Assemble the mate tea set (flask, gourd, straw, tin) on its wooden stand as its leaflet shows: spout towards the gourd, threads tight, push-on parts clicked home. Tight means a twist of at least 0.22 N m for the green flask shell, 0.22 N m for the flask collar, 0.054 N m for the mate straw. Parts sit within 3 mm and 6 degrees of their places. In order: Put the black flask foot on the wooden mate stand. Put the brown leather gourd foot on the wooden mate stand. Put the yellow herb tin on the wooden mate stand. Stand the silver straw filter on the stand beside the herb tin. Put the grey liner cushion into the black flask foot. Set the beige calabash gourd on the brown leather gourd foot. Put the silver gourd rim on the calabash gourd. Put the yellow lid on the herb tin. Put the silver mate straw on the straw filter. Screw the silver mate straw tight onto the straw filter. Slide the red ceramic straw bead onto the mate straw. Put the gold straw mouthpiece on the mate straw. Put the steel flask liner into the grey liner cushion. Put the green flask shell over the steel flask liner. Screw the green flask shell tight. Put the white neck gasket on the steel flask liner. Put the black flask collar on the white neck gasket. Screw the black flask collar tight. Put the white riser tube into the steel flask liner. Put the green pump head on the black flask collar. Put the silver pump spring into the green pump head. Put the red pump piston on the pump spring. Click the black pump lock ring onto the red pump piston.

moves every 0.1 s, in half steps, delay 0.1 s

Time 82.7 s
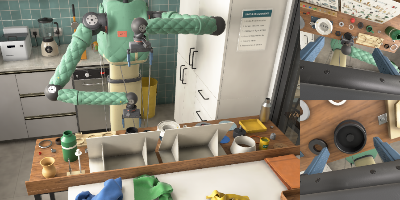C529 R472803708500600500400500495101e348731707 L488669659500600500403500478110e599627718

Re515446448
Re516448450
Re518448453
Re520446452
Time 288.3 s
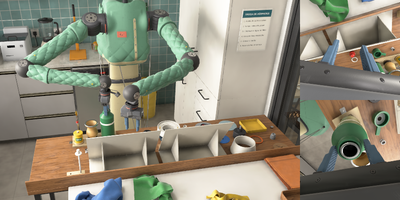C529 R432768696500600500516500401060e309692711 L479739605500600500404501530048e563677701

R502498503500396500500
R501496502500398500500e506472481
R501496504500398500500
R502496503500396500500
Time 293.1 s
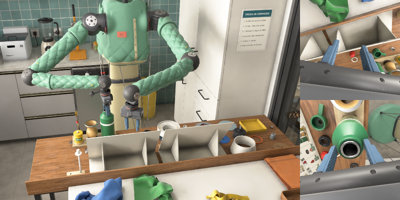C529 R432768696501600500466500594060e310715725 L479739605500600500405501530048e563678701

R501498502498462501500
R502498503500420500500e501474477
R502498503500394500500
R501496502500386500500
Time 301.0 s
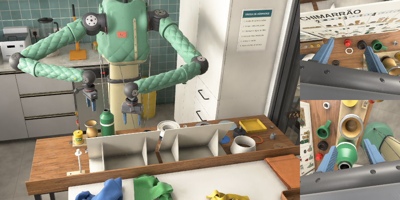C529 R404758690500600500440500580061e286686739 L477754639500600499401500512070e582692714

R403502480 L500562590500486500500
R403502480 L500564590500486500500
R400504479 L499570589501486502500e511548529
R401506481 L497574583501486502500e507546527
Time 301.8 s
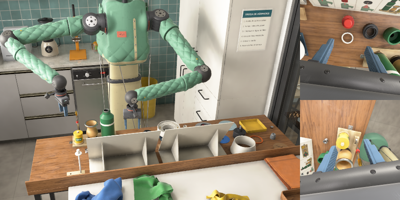C529 R363762681500600500440500580061e273660758 L475786674500600499400500490070e589713729

R483512497 L501600536501486502500
R496502501 L500594524500488500500
L500578517500490500500
L501550509500492500500
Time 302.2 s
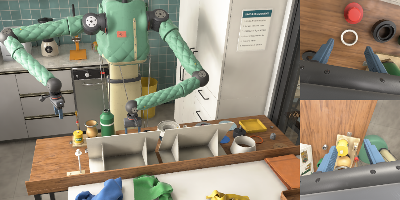C529 R359765680500600500440500580061e273660758 L475807681500600500402500481070e586724735

L502524503
hold
L501498502
hold
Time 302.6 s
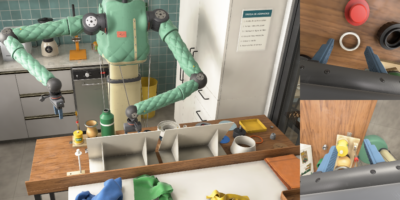C529 R359765680500600500440500580061e273660758 L475813681500600500402500478070e585726735

L502500503
L501514502e488502494
L501528502
L501528502
L501522502
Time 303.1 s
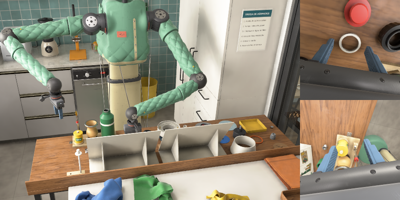C529 R359765680500600500440500580061e273660758 L475817681500600500402500478070e584727736

hold
hold
hold
L502498503498500501477
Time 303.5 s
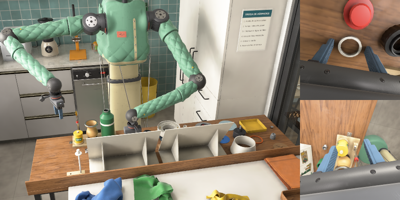C529 R359765680500600500440500580061e273660758 L475819681500600500402500478070e583728736

hold
hold
hold
L500498503500500500493
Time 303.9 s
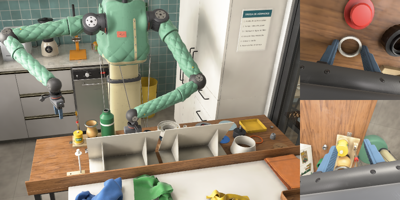C529 R359765680500600500440500580061e273660758 L475819681499600500402499478051e584728736

hold
hold
hold
L501464502500498500500
L501430502500496500500e506474484
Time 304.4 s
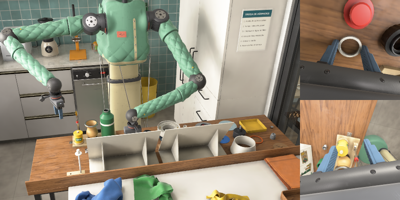C529 R359765680500600500440500580061e273660758 L475819681500600500402500478051e584727736

R502496503 L497402502500496500500e510464479
L493396507500494500500e507466478
L485392510500494500500e500468476
L476392512500494500500e492470471
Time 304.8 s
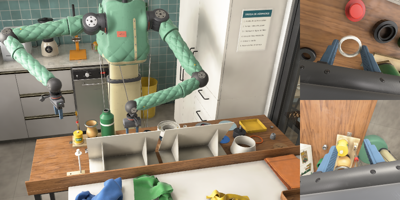C529 R359765680500600500440500580061e273659758 L474798682499600499403499474051e588720733

L466396514502494499500e482474467
L457400518502494499500e472476463
L447406522500494500500e461480461
L438414526500494500500e451486461
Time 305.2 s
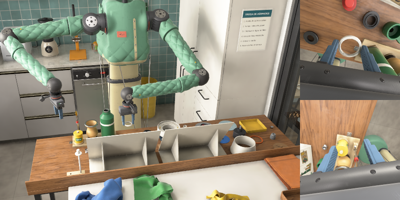C529 R359765680500600500440500580061e273660758 L465777685500600500405500470051e584714726

L429422530500494500500e438492460
L421432533500494500500e428496460
L416438534500494500500e421498460
L416446534501494502500e419500464
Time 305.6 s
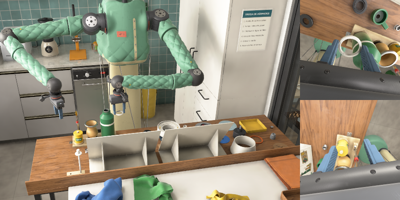C529 R359765680500600500440500580061e273660758 L449761690500600499406500466051e570713718

L421466533501494502500
L438492526500496500500
L462516519
L485530510498498501500
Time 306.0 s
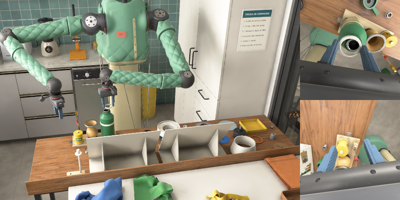C529 R359765680500600500440500580061e273660758 L433757696500600500407500462050e558715714

L498524504
hold
hold
hold
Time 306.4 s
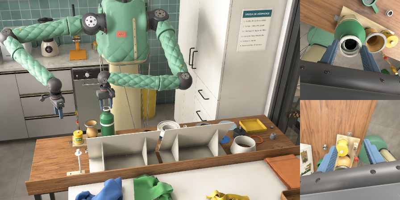C529 R359765680500600500440500580061e273660758 L433761696499600499408499462050e558717715

L498504504
L498508504502500499500
L500510503
L502508503
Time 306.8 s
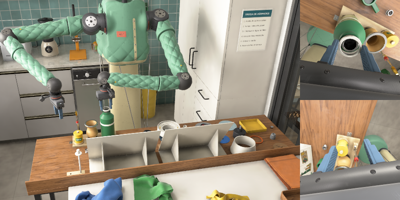C529 R359765680500600500440500580061e273660758 L432762697500600500408500462050e557718716

L502508503
L502508503
hold
hold
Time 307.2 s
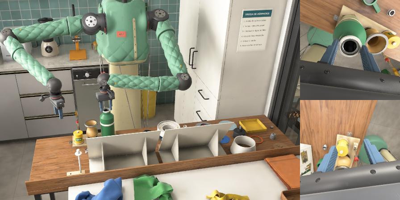C529 R359765680500600500440500580061e273660758 L432765697500600500408500462050e557719716

hold
L501498502500500500510
hold
hold
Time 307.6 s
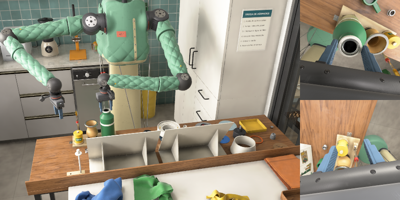C529 R359765680500600500440500580061e273660758 L432765697500600500408500462060e557719716

L502498503
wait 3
L504480499500498500500
L510466493500494500500e499482488
L523478474500488500500
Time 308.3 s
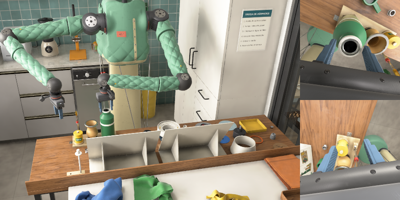C529 R359765680500600500440500580061e273660758 L432763696500600500408500461060e557717715

L538500454500480500518
L551524440500474500500
L556538434498472501500
L555548435498470501500e521512517
